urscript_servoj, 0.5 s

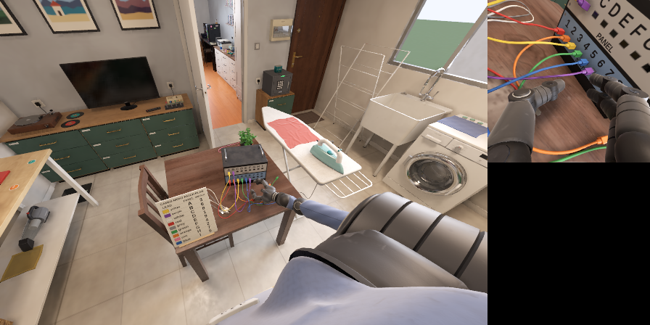R joints -16 48 -15 96 1 -4 102, 694 -500 803, 89 19 -42, 39 -80 46, 42, tips 0 -18 177, 15 47 178, -15 46 178. Torso joints 916. Base. Camera 122 -54 1736, 61 -39 -69, -54 -84 0
servoj([-0.2751, 0.8389, -0.2680, 1.6673, 0.0205, -0.0660, 1.7889])
rq_move(184)
set_thumb([0.000, -0.018, 0.177])
set_index([0.015, 0.047, 0.178])
set_middle([-0.015, 0.046, 0.178])
set_torso([0.916])
set_base([0.000, 0.000, 0.0000])

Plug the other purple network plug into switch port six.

servoj([-0.2292, 0.8020, -0.2857, 1.6633, 0.0115, -0.1011, 1.7730])
set_base([0.000, 0.000, -0.0004])
